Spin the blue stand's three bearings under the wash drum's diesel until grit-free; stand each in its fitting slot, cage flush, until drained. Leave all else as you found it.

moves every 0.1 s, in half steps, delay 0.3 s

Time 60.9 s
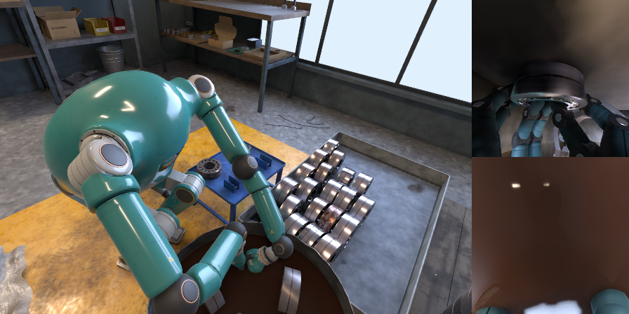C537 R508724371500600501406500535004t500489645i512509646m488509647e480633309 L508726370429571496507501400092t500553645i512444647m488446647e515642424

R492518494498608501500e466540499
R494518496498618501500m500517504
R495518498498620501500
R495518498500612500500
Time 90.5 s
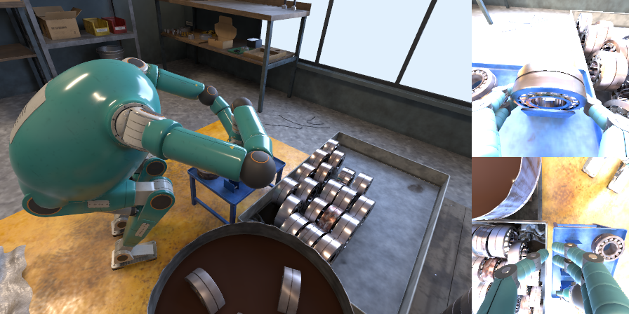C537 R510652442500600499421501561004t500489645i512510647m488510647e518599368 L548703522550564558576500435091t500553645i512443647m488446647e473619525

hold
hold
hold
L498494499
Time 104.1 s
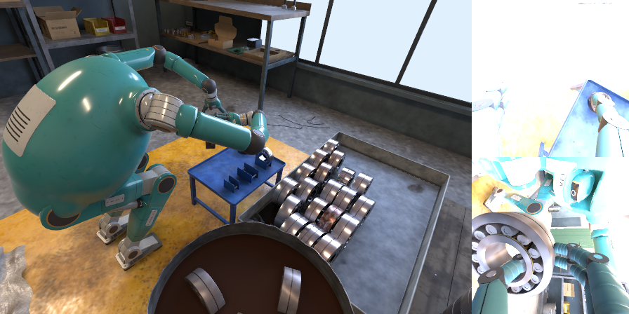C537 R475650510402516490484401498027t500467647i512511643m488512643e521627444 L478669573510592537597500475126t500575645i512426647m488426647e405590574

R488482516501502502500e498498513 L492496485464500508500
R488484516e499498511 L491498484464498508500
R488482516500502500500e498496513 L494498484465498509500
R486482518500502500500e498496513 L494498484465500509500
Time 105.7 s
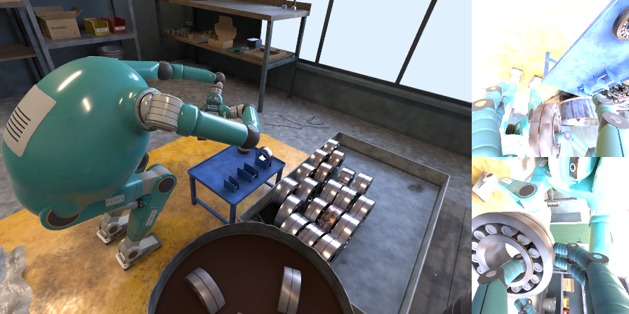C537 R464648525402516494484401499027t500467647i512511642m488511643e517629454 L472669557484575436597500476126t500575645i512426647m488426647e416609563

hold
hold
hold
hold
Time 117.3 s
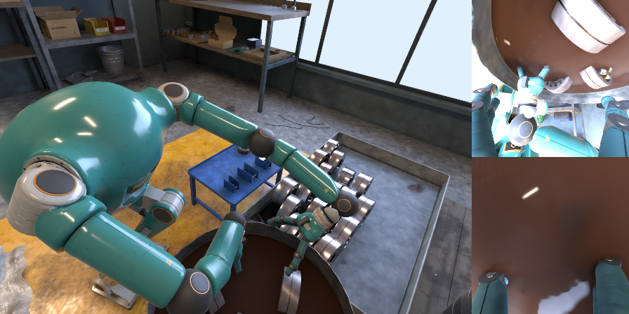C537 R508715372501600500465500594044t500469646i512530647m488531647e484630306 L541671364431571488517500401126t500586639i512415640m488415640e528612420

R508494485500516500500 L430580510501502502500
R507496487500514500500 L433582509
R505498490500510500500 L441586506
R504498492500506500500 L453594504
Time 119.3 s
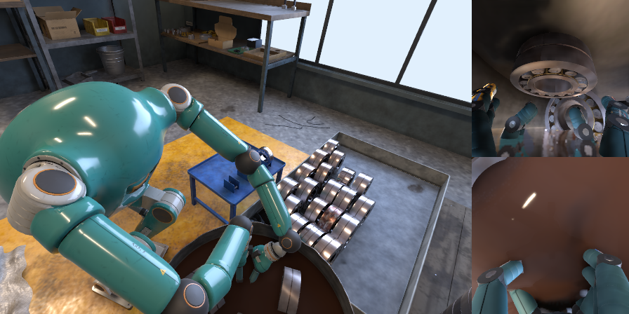C537 R511712366500600499488501599045t500469646i512530647m488530647e483628301 L513717366430571490514500401126t500586639i512415640m488415640e517637425

R500506500 L501518497
R500510500t500505500i500495500m500495500 L501526497t500498501i500503501m500501501
R500512500500502500500t500505500i500495500m500495500 L503530497t500489505i500510504m500509504
R500510500t500505500i500495500m500495500 L503526495499498503500t500498501i500502501m500502501
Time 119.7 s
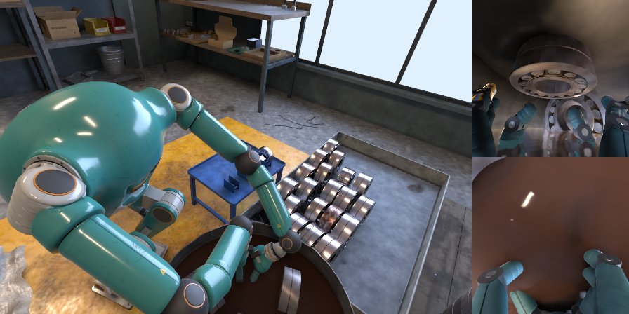C537 R511713366500600499488501599039t500472646i512527647m488527647e483628302 L513719366430571490514500401126t500582641i512418642m488418642e516638422

R499508498t500505500i500495500m500495500 L501520497
Rt500505500i500495500m500495500 L502510499500500500500
Rt500505500i500495500m500495500 L500504500t500503499i500499499m500498499
Rt500505500i500495500m500495500 Lt500502499
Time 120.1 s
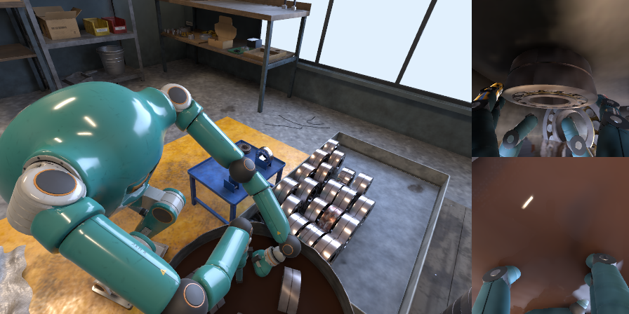C537 R511715366500600499489501599027t500478646i512522647m488522647e482630302 L514724365429570489515500401126t500578644i512422644m488422644e511640414

Rt500505500i500495500m500495500
Rt500505500i500495500m500495500 L500500500i500499500
Rt500505500i500495500m500495500 Lt500493503i500503502m500505503
Rt500505500i500495500m500495500
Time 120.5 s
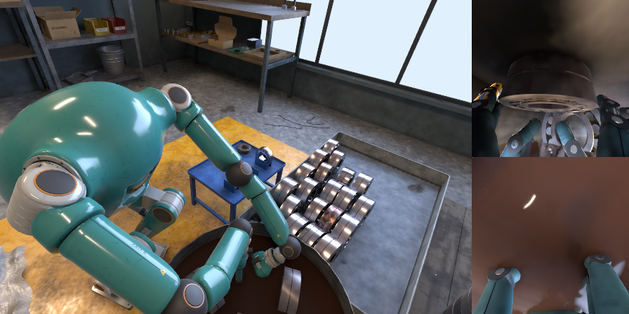C537 R511715365500600499489501599018t500483646i512517647m488517647e482630302 L514725365430570490514500401126t500581643i512421644m488421644e510640413

Rt500505500i500495500m500495500 Li500505503m500506503
Rt500505500i500495500m500495500 Li500505502m500502501
Rt500505500i500495500m500495500 Li500505501
Rt500505500i500495500m500495500 Lt500499500i500501500
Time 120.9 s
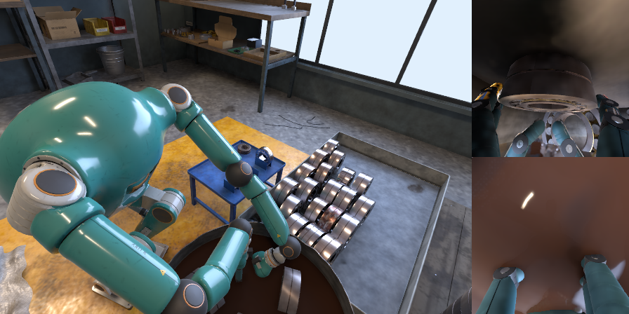C537 R511715365500600499489501599005t500489646i512511647m488511647e482630302 L514725365430570490514500401126t500575645i512424645m488423645e510640413

Rt500505500i500494500m500495500 Lt500491503i500509503m500512504
Rt500505500i500494500m500495500 Lt500469506i500526506m500529506
Ri500494500m500494500 Lt500450504i500541506m500544506
Rt500508496i500493497m500494497 Lt500448502i500543505m500545505
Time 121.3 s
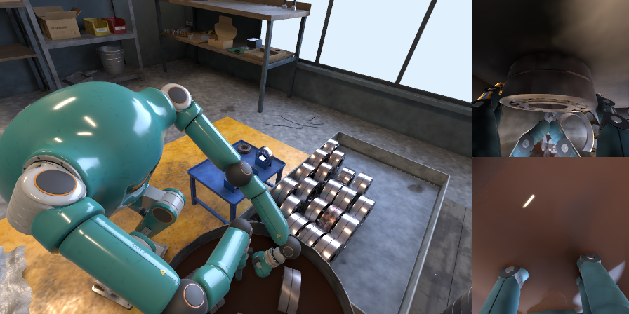C537 R511715365500600499489501599000t500494646i512506647m488506647e482630302 L514725365430570490514500401126t500574645i512426646m488423645e510640413

Rt500522487i500482490m500482491 Lt500449501i500543504m500545504
Rt500535475i500472482m500472483 Lt500449501
Rt500539467i500467477m500468478 Lt500449500
Rt500536470 Li500544504
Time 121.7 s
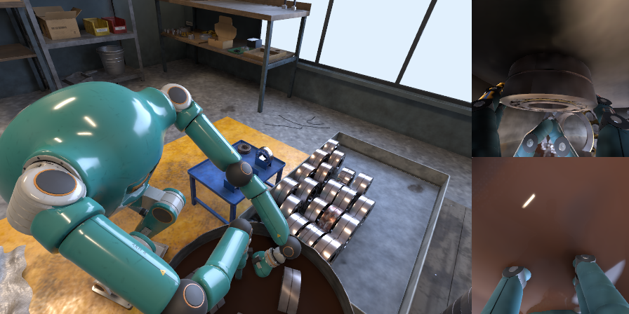C537 R511715365500600499489501599000t500497646i512502647m488503647e482630302 L514725365430571490514500401124t500568647i512428647m488427646e510640413

Rt500526476i500477483m500477483
Rt500521481i500483489m500483489
hold
R500510500t500518484 L498498501t500448499i500544503m500546503
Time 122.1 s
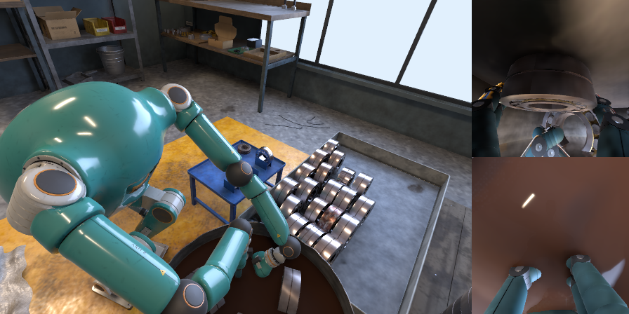C537 R511715365500600499489501599000t500512637i512489639m488490639e482630302 L514725365430571490514500401123t500568647i512429646m488427646e510640413

R500520500t500518485i500483488m500483488
R501530502501500502500 L498494501
R501534502 L500490500
R500538500t500518484 L499488498t500447499i500545503m500546503
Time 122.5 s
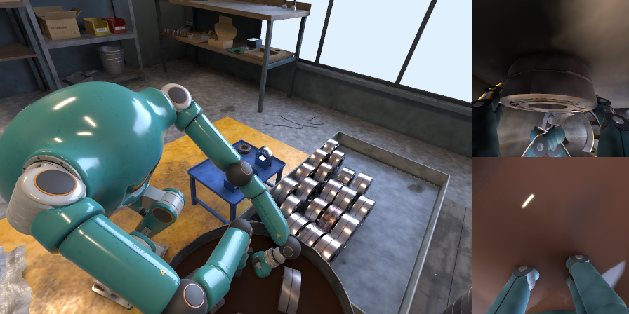C537 R511717365500600499489501599000t500514636i512489640m488489640e482631303 L514725365430571490514500401123t500569646i512429646m488428646e510640414

R500538500 L499486498
R500530500t500518483 L501484497
R500522500502500499500 L503482497
R500512500t500518483
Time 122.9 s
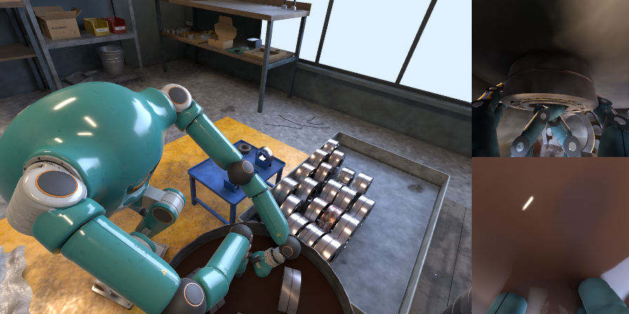C537 R512725365499600500489500599000t500515637i512489640m488489640e480635305 L513725366430571490514500401123t500569646i512430646m488429646e512640416

R500504500
hold
Rt500518484
R500502500500504500500
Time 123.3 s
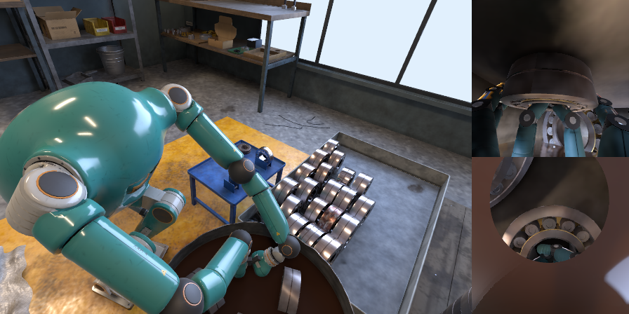C537 R512728366499600500489499599000t500515636i512489640m488489640e480637306 L513724366430571490514500401123t500569646i512430646m488429646e512640417

R500508500500534500500
R500512500500568500500
R500512500498586501500i500482487
R502512499498592501500
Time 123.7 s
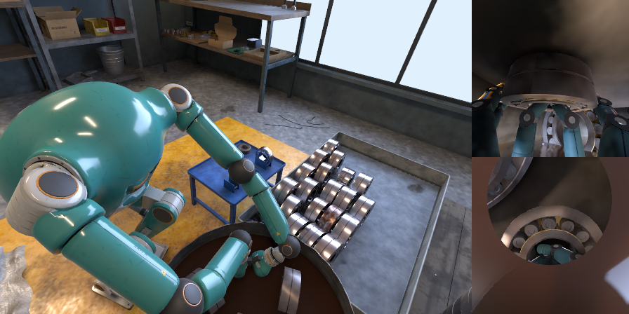C537 R512728366500600501493499600000t500515636i512489640m488488639e479638306 L513724366430571490514500401123t500569646i512430646m488429646e512640417

R501514497498592501500
R501514497499592503500
R501516496499590503500t500518483
R501516496498540501500i500484488
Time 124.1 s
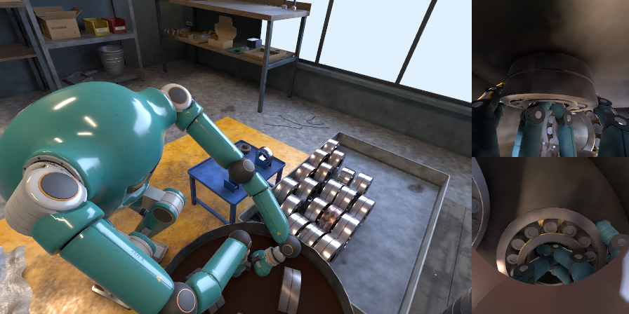C537 R511728366500600501553499585000t500515637i512488640m488488639e474643306 L514724366430571490514500401123t500569646i512430646m488429646e512640416

R501516496498466501500
R501514496499424503500
R501514497499412503500t500517485
R499514498499408503500
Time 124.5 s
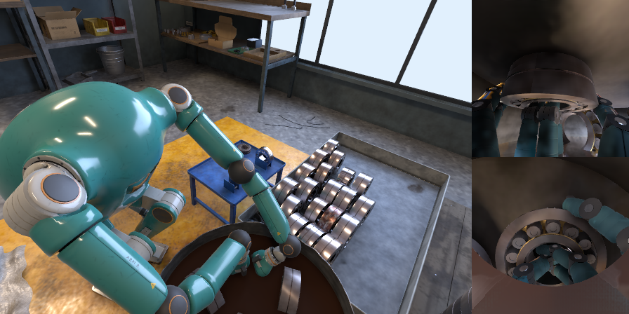C537 R511729366501600500577499564000t500515636i512487639m488486638e472646306 L514724366430571490514500401123t500569646i512430646m488429646e512640416

R499514498497408503500
R499514496496408501500
R501516497496408501500t500517484
R499516498497408503500
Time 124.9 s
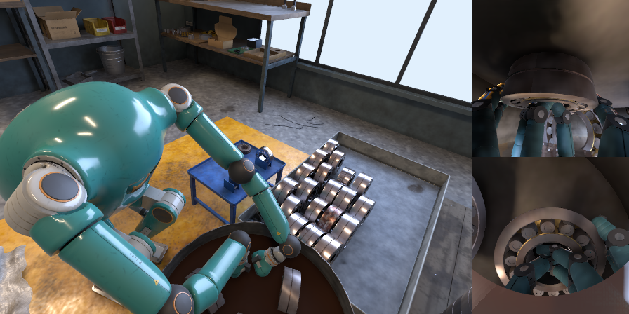C537 R511729366501600501521499598000t500515636i512487639m488486638e476641306 L514724366430571489515500401123t500569646i512430646m488429646e512640416

R499514496497408503500
R499516496496408501500
R499516496496408501500
R499516496496410501500
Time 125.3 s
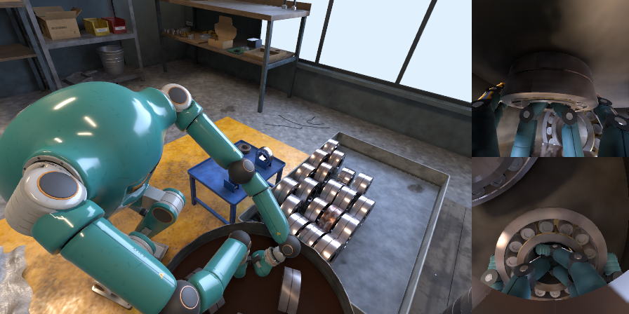C537 R512729366500600502455499589000t500516636i512487639m488486638e479637306 L514724366430571489515500401123t500569646i512430646m488429646e512640416

R501516496496410501500t500516485
R500514494496436501500
R500514494498506501500
R500516494498564501500
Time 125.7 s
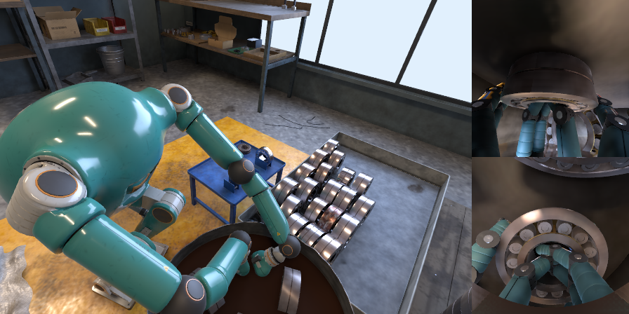C537 R512729366500600501413499549000t500516635i512488639m488486638e482634307 L514724366430571490515500401123t500569646i512430646m488429646e512640416

R500516494498586501500
R498516494499590503500
R498516494499592503500
R499516496499592503500
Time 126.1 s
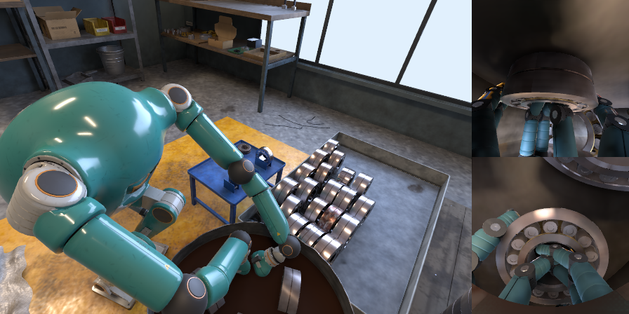C537 R512729366500600501420500560000t500516636i512488639m488486638e480636307 L514724366430571490515500401123t500569646i512430646m488429646e512640416

R499516496499584503500t500516484
R499516496501552502500
hold
Rt500516485m500487490
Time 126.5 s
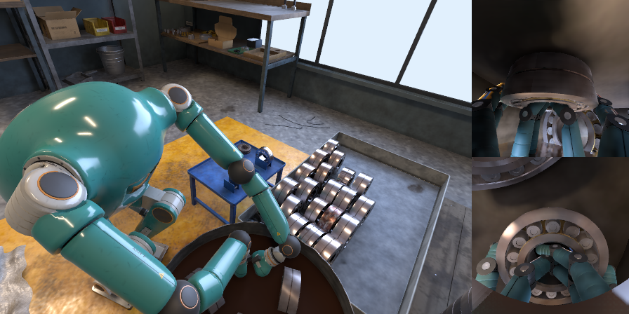C537 R512729366501600500473500596000t500516636i512487639m488486638e476641307 L514724366430571490514500401123t500569646i512430646m488429646e512640416

Rt500516486
R501516496499514503500
R501516496499556503500
R499516496501598502500t500516485e481526506
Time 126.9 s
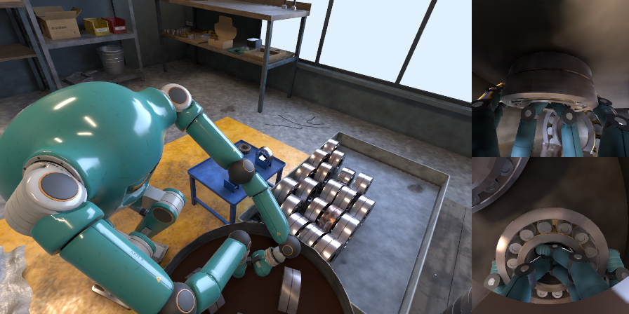C537 R511729366501600501488499599000t500516635i512487639m488486638e476642306 L514724366430571490514500401123t500569646i512430646m488429646e512640416

R499516496501618502500
R501516496501622502500t500516484
R501516496501622502500
R501516496501598502500
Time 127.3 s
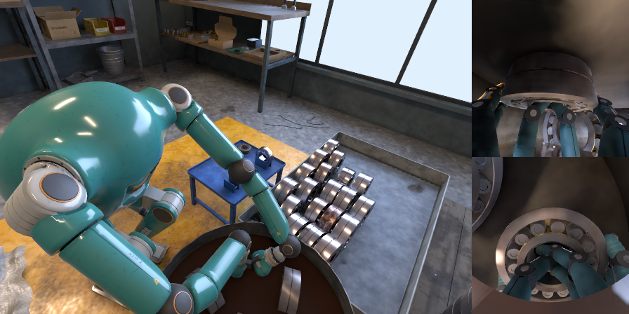C537 R511729366500600500536500593000t500516636i512487639m488486638e473646307 L514724366430571490514500401123t500569646i512430646m488429646e512640416

R501516496500512500500e497504503
R503516495500428500500e520480496
R503516495500390500500t500516486e526472496
R501516496500382500500e525474498
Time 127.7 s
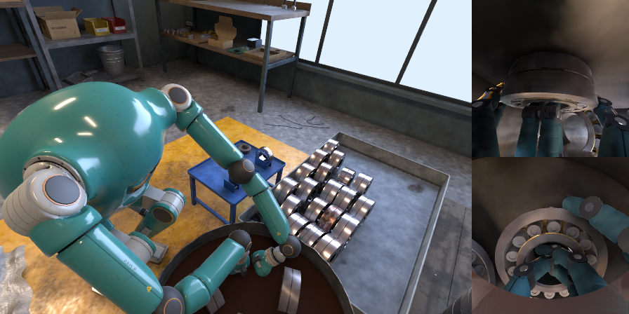C537 R511729366500600500589500546000t500516636i512487639m488485638e469650308 L514724366430571490514500401123t500569646i512430646m488429646e512640416

R501516496498380501500e523474501
R501516496498380501500e524474503
R501514496499380503500t500516485
R501514496499380503500
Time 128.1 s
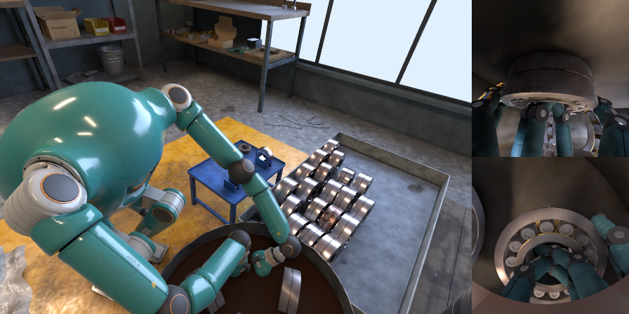C537 R511729366501600501529499596000t500516636i512487639m488485638e474644306 L514724366430571490515500401123t500569646i512430646m488429646e512640416

R501514496498378501500
R501514496497378499500t500516485
R500514494496380501500e521476514
R500514494496404501500t500516484e519480515
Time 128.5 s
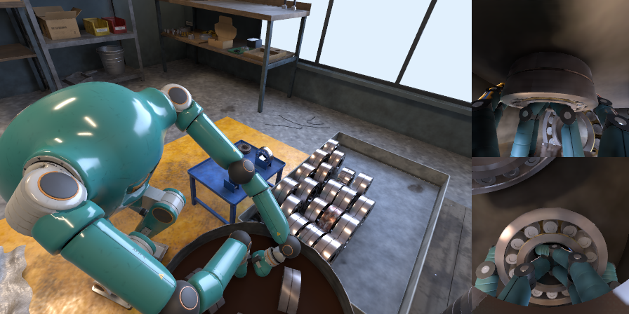C537 R512729366500600502434499575000t500516636i512487639m488485638e479638306 L514724366430571490515500401123t500569646i512430646m488429646e512640416

R500514494498490501500e502502508
R500514494498574501500t500515486e485522500
R500514494498612501500e479532500
R499514496499620503500e477534501
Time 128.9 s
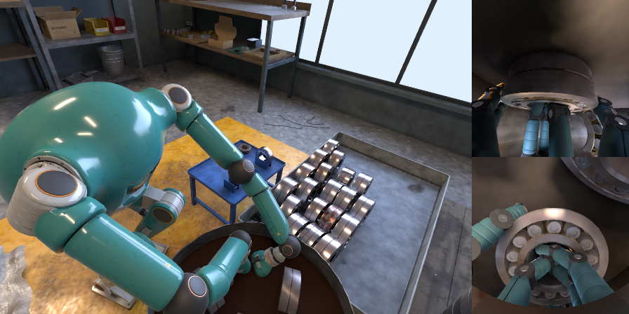C537 R512729366500600501405500530000t500517635i512487639m488486638e482634307 L514724366430571490515500401123t500569646i512430646m488429646e512640416

R499514496499620503500e476534503
R501514496499620503500e474534504
R499514496501622502500e474534504
R499514496500622500500t500516485
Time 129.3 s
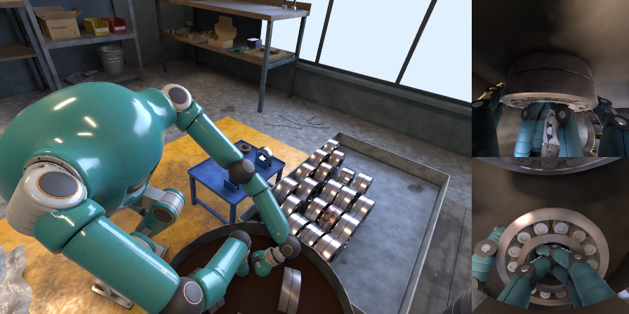C537 R512729366500600501450499587000t500517636i512487639m488486638e478639307 L514724366430571490514500401123t500569646i512430646m488429646e512640416

R499516498501620502500
R499516498501620502500t500516484
R499516496501622502500
R501516496500600500500e476528510
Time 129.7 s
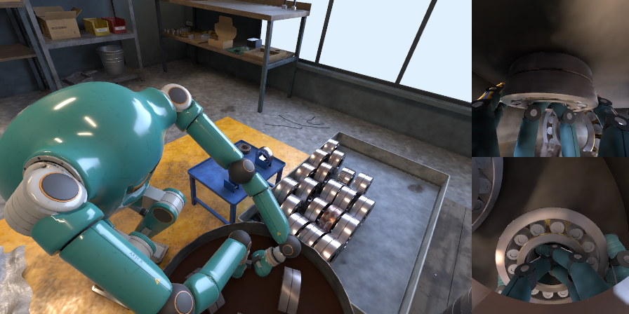C537 R512729366501600500536500593000t500516636i512487639m488486638e473646307 L514724366430571490514500401123t500569646i512430646m488429646e512640416

R501514496500512500500t500516486e499502503
R501514496500426500500t500515486e516482497
R501514496500390500500e524474497
R501514497500382500500e527472498
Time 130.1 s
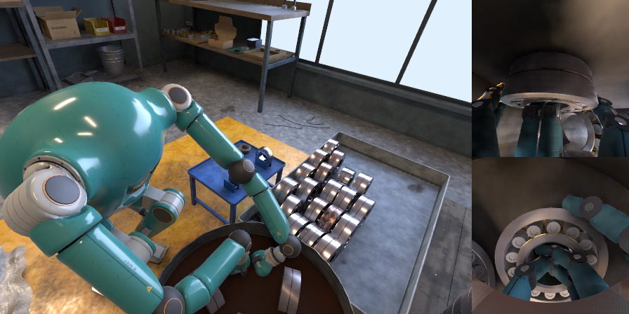C537 R511729366500600500586500551000t500516635i512486639m488485638e469650308 L514724366430571490514500401123t500569646i512430646m488429646e512640416

R501514497498380501500
R501514497499380503500
R501514496499380503500t500516485
R501514496498378501500
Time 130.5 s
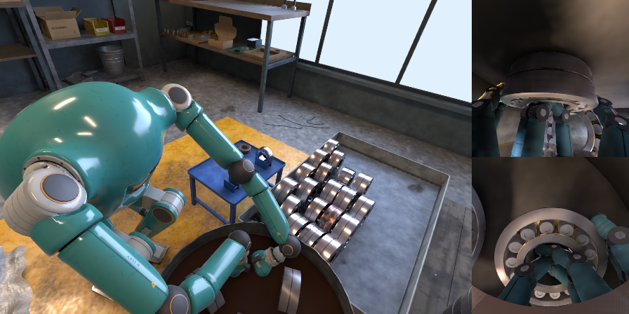C537 R511729366501600501529499596000t500516635i512486639m488485638e474643306 L514724366430571490515500401123t500569646i512430646m488429646e512640416

R501514496498378501500e525474511
R501514496496380501500e525474513
R501514496496380499500e521478514
R501514496498402501500t500515486e514484512
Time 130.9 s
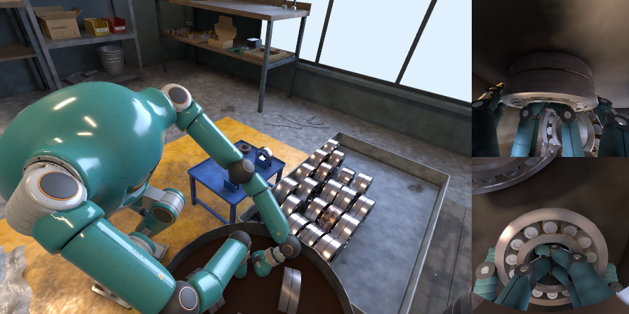C537 R511729366500600502443499582000t500517636i512486639m488485638e479637306 L514724366430571490515500401123t500569646i512430646m488429646e512640416

R500512494498488501500
R500512494498574501500
R498514494498612501500
R499514496498620501500
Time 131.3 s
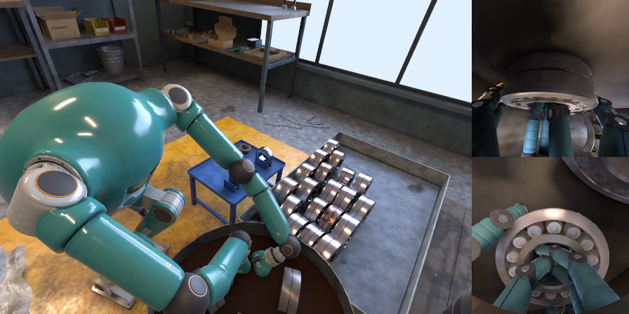C537 R512729366500600501403499524000t500517635i512487639m488486638e482633308 L514724366430571490515500401123t500569646i512430646m488429646e512640416

R499514496501622502500e478530503
R501514497501622502500t500515485
R501514496499622503500
R499514496501622502500
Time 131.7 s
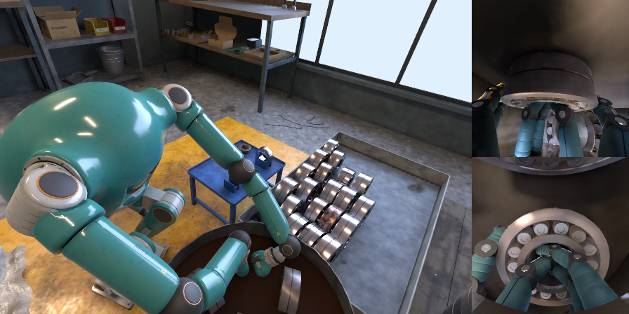C537 R511729366500600501450500586000t500517636i512487639m488486638e478639306 L514724366430571490514500401123t500569646i512430646m488429646e512640416

R501514496501620502500
R501514497501620502500e473532508
R501514496500622500500t500515486e474532510
R501514496500600500500e476528510
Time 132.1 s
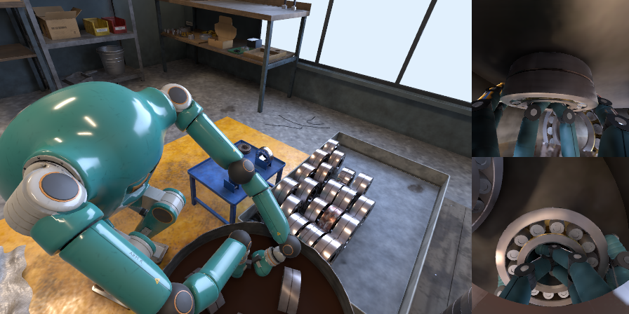C537 R511729366500600500536500593000t500517635i512486639m488485638e472646307 L514724366430571490514500401123t500569646i512430646m488429646e512640416

R501514496500514500500e495506504
R503514495500426500500e516484497
R503514495500388500500e524474497
R503514497500382500500e527472498
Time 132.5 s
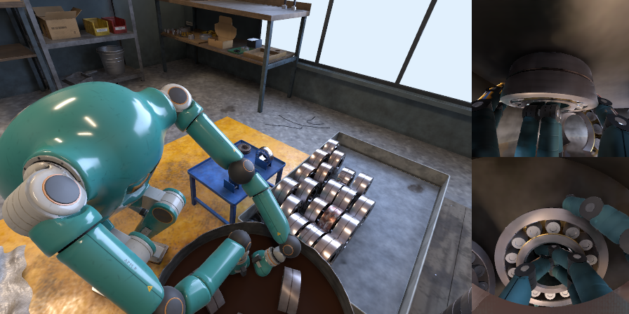C537 R511729366500600500586500551000t500517635i512486638m488485637e469650308 L514724366430571490514500401123t500569646i512430646m488429646e512640416

R501514497498380501500
R501514496498380501500
R501514496499380503500
R501514496498380501500t500516485
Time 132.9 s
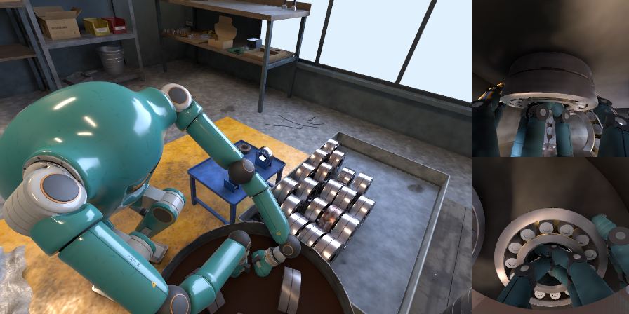C537 R511729366501600501529499596000t500517636i512486638m488485637e475643306 L514724366430571490515500401123t500569646i512430646m488429646e512640416

R501514496498380501500e525474511
R501514496496380501500t500515486e523472514
R501512496496380501500e521476514
R499512496498402501500e514484510
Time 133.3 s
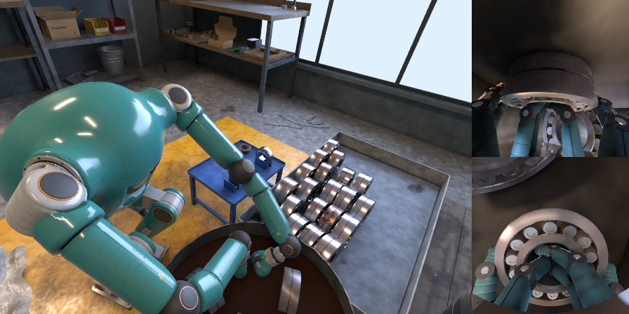C537 R511729366500600502443499582000t500517635i512486639m488485638e479637306 L514724366430571490515500401123t500569646i512430646m488429646e512640416

R501512496498488501500e499504504
R501512496498574501500e485522500
R501512496498612501500e479530498
R501512496498620501500e477532501
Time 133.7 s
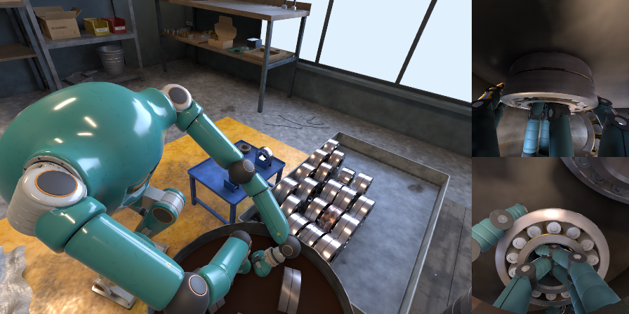C537 R511729366500600501403499524000t500518635i512486639m488485638e482633308 L513724366430571490515500401123t500569646i512430646m488429646e512640416

R499512496500622500500e475532502
R499514496501610502500e478530503
R501514496501566502500t500515485e487522504
hold
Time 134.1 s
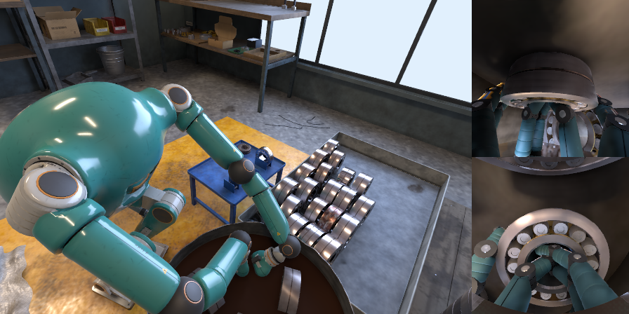C537 R511729366500600501460500592000t500517636i512486639m488485638e478639307 L514724366430571490515500401123t500569646i512430646m488429646e512640416

hold
R501514496499510503500t500514487
R501514496499552503500
R501514497501596502500
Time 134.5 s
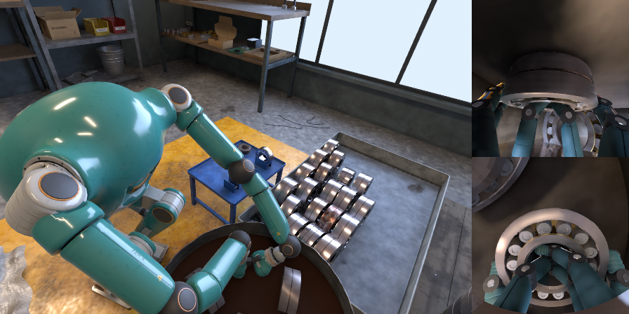C537 R511729366500600501488499599000t500517635i512486639m488485638e477641306 L514724366430571490514500401123t500569646i512430646m488429646e512640416

R501514497500616500500
R501514497500620500500t500515486
R501514496501622502500e474532510
R501514496501606502500t500515485
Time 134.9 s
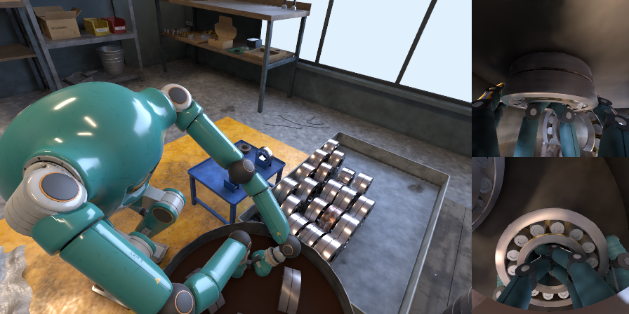C537 R511729366500600500544500590000t500517635i512486639m488485638e473646307 L514724366430571490514500401123t500569646i512430646m488429646e512640416

R503514495500522500500
R503514495500434500500
R503514495500392500500
R501514496500380500500t500515487i500487490e527470498
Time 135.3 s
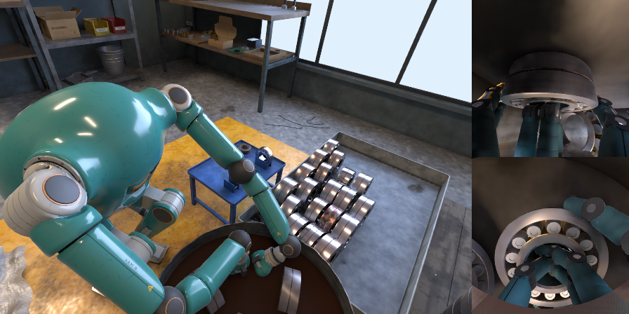C537 R511729366500600500587500550000t500517636i512485638m488484637e469650308 L514724366430571490514500401123t500569646i512430646m488429646e512640416

R501514496498380501500e530468501
R501514496498380501500e527472504
R501514497498380501500e523474507
R501512496498380501500t500515486
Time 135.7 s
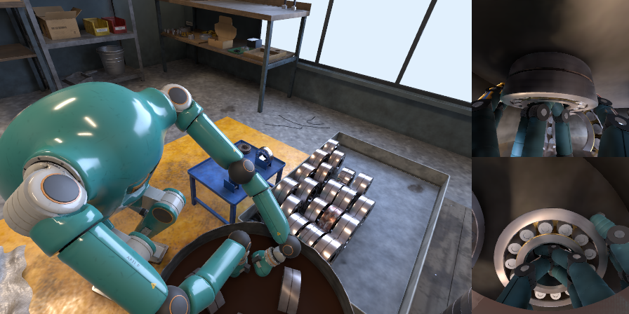C537 R511729366500600501530499595000t500517635i512485638m488484637e475643306 L514724366430571490515500401123t500569646i512430646m488429646e512640416

R501512496496380501500
R501512496496380501500
R501512496498380501500
R501512496497396499500e518480511
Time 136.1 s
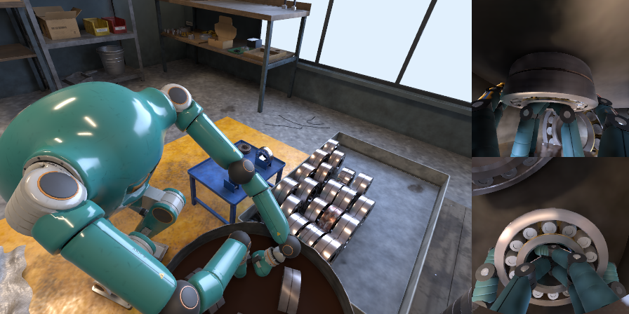C537 R511729366500600502445499583000t500517635i512486638m488485637e479637307 L514724366430571490515500401123t500569646i512430646m488429646e512640416

R501512496498478501500t500515485e505496509
R501512496498568501500e489518504
R501512496498610501500t500514487e481530500
R499512496499620503500i500486489e479534498
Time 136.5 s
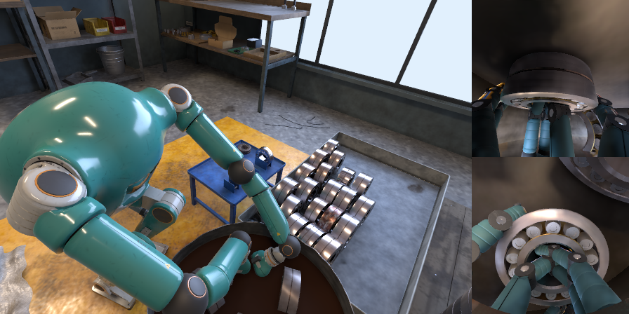C537 R511729366500600501404500528000t500518635i512486639m488485638e483633308 L514724366430571490515500401123t500569646i512430646m488429646e512640416

R499512496501622502500e475534502
R501512496501622502500e473534502
R501514496501620502500e475534506
R499514498499620503500e475536506
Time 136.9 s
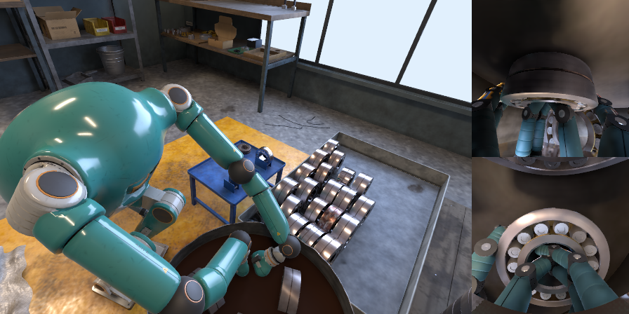C537 R511729366500600501458499591000t500518635i512486639m488485638e478639307 L514724366430571490514500401123t500569646i512430646m488429646e512640416

R499514498501622502500e473536508
R501514497500622500500t500515486e471536509
R501514496500622500500t500515485e470536512
R501514496501604502500e474532510
